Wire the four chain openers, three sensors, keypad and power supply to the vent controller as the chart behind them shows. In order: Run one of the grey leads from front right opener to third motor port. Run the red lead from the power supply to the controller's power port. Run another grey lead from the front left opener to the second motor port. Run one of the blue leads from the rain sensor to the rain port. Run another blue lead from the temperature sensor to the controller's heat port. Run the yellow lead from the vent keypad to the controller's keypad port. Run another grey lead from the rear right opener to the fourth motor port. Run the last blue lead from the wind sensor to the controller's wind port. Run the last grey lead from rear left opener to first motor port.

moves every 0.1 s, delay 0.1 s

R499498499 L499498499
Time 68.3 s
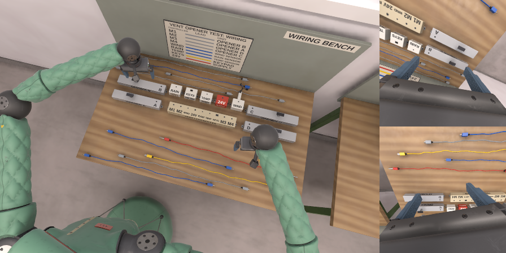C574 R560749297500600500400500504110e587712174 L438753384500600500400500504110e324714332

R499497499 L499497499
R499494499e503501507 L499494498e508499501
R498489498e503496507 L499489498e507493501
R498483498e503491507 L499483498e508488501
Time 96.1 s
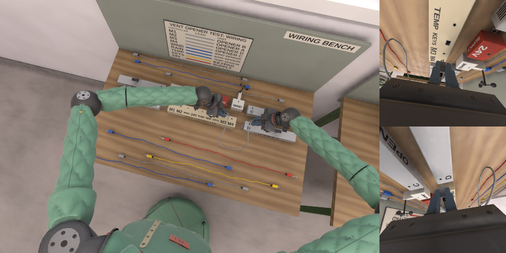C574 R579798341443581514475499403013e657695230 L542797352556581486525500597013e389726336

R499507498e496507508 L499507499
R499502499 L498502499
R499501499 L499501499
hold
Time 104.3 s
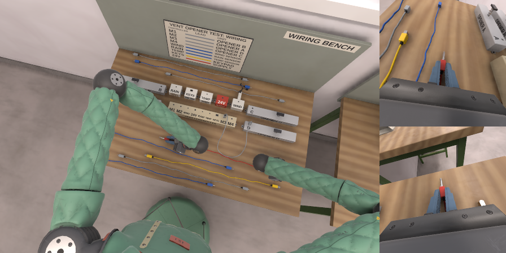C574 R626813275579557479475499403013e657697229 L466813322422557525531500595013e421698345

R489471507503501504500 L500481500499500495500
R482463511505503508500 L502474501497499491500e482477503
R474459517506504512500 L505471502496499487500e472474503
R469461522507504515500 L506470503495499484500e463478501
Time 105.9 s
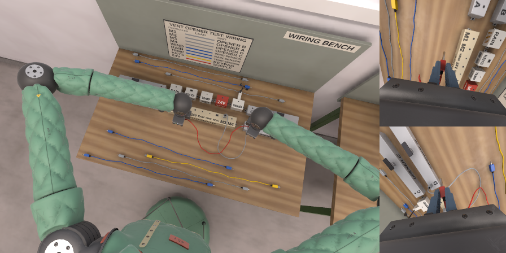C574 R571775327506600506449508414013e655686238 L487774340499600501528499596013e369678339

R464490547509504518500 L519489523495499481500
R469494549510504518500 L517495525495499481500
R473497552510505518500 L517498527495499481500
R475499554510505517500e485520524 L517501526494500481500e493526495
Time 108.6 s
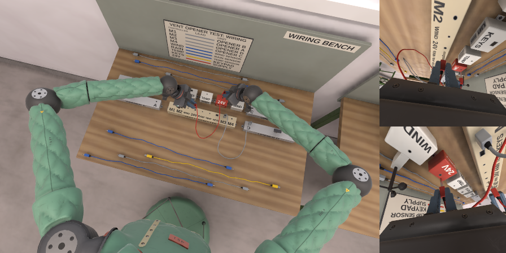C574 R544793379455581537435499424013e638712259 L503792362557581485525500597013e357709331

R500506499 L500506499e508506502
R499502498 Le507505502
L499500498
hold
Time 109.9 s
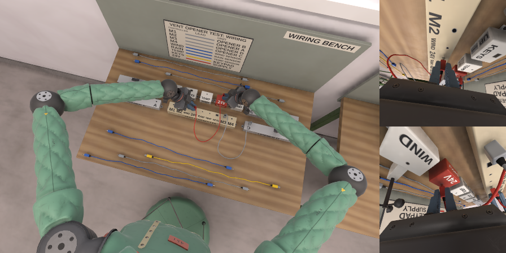C574 R543800379455581538435501424013e637716259 L503800362557581486525500597013e359713331

L500508499500500501500
R499504499499500499500 L500505499
R500501499 L499501499500500500500
R500498499500500500500 L499498499
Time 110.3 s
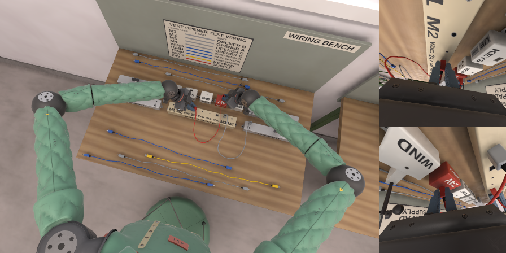C574 R544803379455581538435500424013e636717259 L503802362557581485525500597013e359714331

R500497498 L499497499
hold
hold
R500497498500500500512 L499497499501500499512
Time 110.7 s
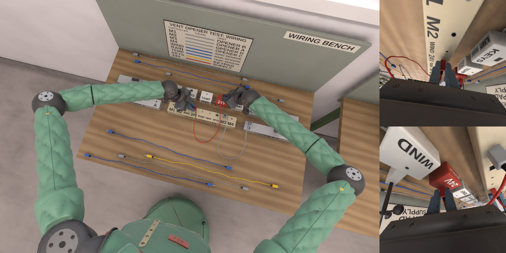C574 R544803379455581538436499423013e636717259 L503802362557581485525501597013e359714330

hold
L499497499500500500500
hold
hold
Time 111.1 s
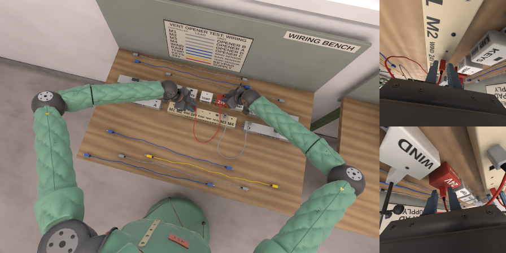C574 R544802379455581538436499423025e637717259 L503801362557581485525500597025e358714330

hold
R500497499 L499497499e505501502
R502492497 L496493500e503498502
R507485493500500499500 L491487501
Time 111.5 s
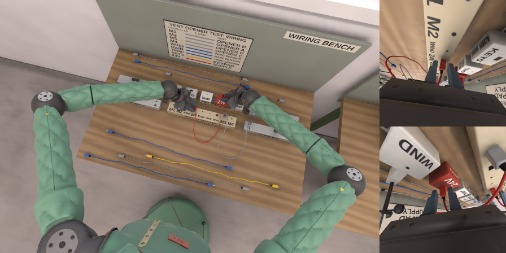C574 R544802379455581537436499423025e637717259 L503801362557581485525500597025e358714330

R511479490 L487480502
R513473490499499497500e506485498 L486475505501500503500
R515471493496499494500 L487474507502500508500
R516470496493498490500 L489473509503500512500
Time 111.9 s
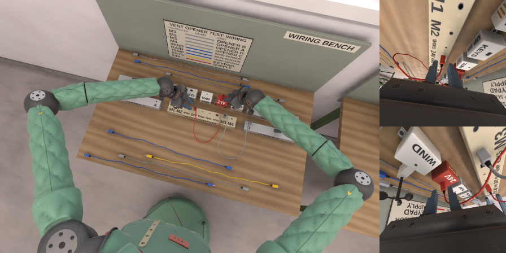C574 R548794376456582537436500423025e641711255 L498794364556582485525500597025e354709329

R517472498491498486500 L491473512504500516500e520468515
R519475501490497484500 L493476516505500518500e527467517
R524480502490497483500 L493480519506501519500e532471517
R529487502489497483500 L491486522505501519500e535478516
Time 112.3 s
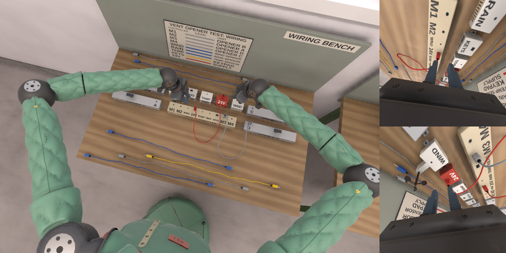C574 R556783375472592526439503421025e641699259 L494783369537592490525500597025e359695334

R534493503489497483500 L490491527505500519500e537481515
R535498504489497483500 L490498529506500519500e539484514
R537499504490497483500 L490499531506500519500e543487514
R537499504490497483500e480491525 L489500532506500519500e546491513
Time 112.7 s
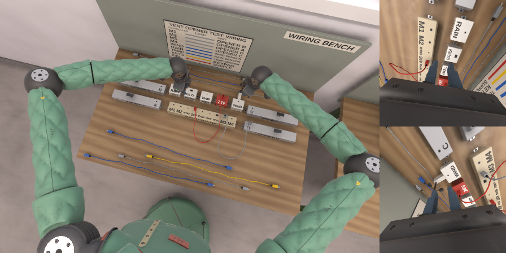C574 R570780377495599510443505418025e637691266 L490780381510599498526500597025e371684340

R538498504490498482500e478490526 L489499532506501520500e546492511
R536497504490497482500e476492527 L489498531505501519500e547493510
R538499503489497482500e475498527 L489499532506500519500
R537498504489497483500e474500527 L489498531506500519500
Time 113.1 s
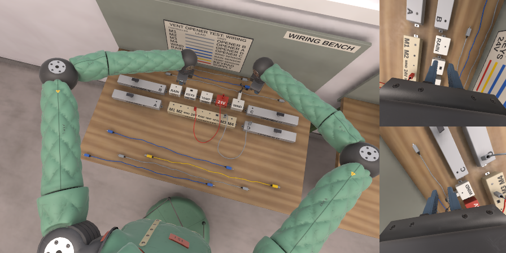C574 R587780380519598496449506415025e631685273 L486780395482598505527500596025e387678344

R537498505490497483500e473501527 L490499530506501519500
R534500505490497483500e471503527 L490503527506501519500
R530505503490497483500e468507529 L491508522506500519500
R524512502490497482500e464516531 L492516516505500519500
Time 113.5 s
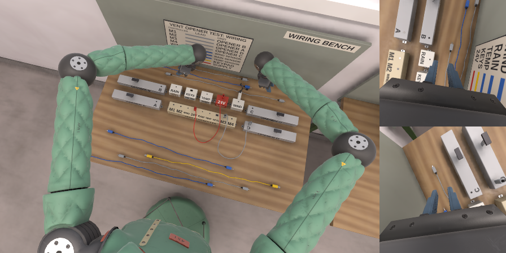C574 R603780382543589482454505412025e623683281 L481781408456589513527500596025e404676346

R517519501490497482500e461524531 L494522511505501519500
R512526500490497483500e458531531 L494527507506501519500
R510529499490497483500e456536529 L495529505506501518500
R508528500492497486500e458536525 L496527505505501515500
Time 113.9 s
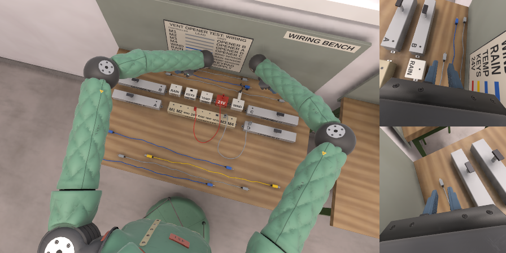C574 R612789383564572472458502409025e612688290 L479790414433572519527500596025e422683346

R506529500494498489500e461537519 L497526504503501511500
R505524500497498493500e468535515 L497523503502500507500e525544491
R503516499499499497500 L498516501e515540493
R501509498 L497510500e511530494
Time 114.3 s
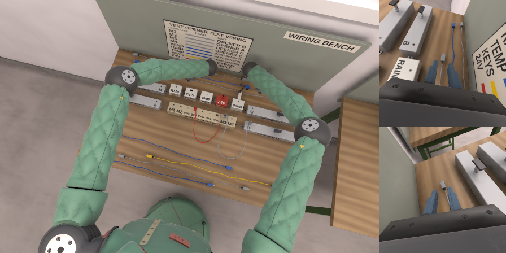C574 R615801383575558468461500408025e601698296 L478801417422558522528500596025e434695344

hold
hold
L499499499
hold
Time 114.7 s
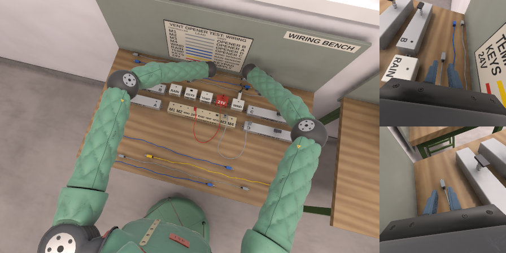C574 R616803383575558468461500408025e600700297 L478804417421558522527500596025e434699344

hold
hold
hold
R498497499
hold
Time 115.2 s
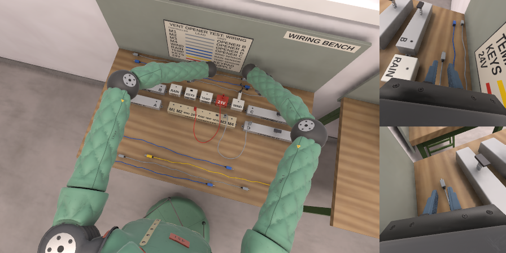C574 R616804383575558468461500408025e600700297 L478804417421558522528500596025e434699344

hold
hold
R505504497500501500500 L492504502
R512510494500502500500 L485509505500499500500
R519514491500502499500 L478514507500498500500
